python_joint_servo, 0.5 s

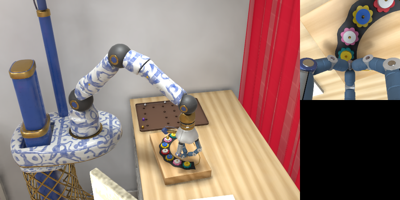R joints 31 36 -4 87 4 57 -77, 492 -288 934, 1 1 -100, 76 65 1, 8, tips 0 -12 132, 11 6 132, -10 6 133. Torso joints 521. Base. Camera 245 -1366 1871, 8 85 -52, 99 -12 -4
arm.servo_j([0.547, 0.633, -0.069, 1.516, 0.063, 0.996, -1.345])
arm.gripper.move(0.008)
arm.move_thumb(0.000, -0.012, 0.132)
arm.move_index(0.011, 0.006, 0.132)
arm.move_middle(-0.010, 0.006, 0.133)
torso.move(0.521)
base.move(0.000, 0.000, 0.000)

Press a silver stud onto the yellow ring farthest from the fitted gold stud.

arm.servo_j([0.557, 0.656, -0.069, 1.502, 0.063, 0.981, -1.355])
arm.gripper.move(0.000)
arm.move_thumb(0.000, -0.007, 0.129)
arm.move_index(0.004, 0.002, 0.127)
arm.move_middle(-0.003, 0.002, 0.128)
